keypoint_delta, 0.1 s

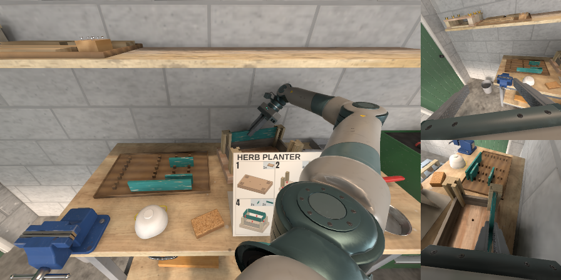R 209 455 715, -60 79 -12, -19 0 98, 11. L -427 91 -150, -35 55 76, 92 2 40, 128. Base. Head -49 35. Camera 1488, 0 57 82, 100 0 0

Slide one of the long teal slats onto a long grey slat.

R500501500504501478495501523 L500500500500500501500500501 B500500500 E501500
